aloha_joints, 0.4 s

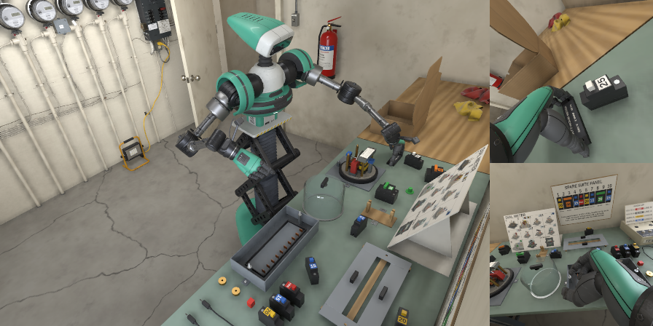R joints -15 53 41 115 91 -71 27, 420 -374 241, 13 69 -71, 98 -17 1, 16, tips 15 25 124, 15 69 125, 6 44 74, -10 40 66, -22 39 59. L joints 66 28 -71 58 37 -103 124, 576 316 14, 1 0 -100, 13 -99 0, 96, tips 15 12 123, 21 -107 124, 4 -107 125, -13 -101 122, -28 -98 106. Torso joints 311. Base. Camera 1108 -993 912, -66 49 -57, 64 76 -9
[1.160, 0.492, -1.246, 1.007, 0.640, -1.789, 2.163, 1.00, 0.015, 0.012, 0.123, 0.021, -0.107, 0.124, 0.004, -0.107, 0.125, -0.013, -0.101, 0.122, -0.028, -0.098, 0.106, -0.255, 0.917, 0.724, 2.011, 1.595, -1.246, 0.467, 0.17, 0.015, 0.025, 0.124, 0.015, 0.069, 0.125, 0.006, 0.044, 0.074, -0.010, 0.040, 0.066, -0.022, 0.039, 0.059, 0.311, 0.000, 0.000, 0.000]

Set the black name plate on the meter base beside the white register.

[1.190, 0.596, -1.284, 1.211, 0.667, -1.812, 2.107, 0.93, 0.015, -0.005, 0.127, 0.020, -0.097, 0.127, 0.004, -0.100, 0.126, -0.013, -0.100, 0.122, -0.028, -0.100, 0.104, -0.255, 0.917, 0.726, 2.013, 1.595, -1.247, 0.468, 0.17, 0.015, 0.025, 0.124, 0.015, 0.068, 0.125, 0.006, 0.044, 0.074, -0.010, 0.040, 0.066, -0.021, 0.039, 0.059, 0.310, 0.000, 0.000, 0.000]
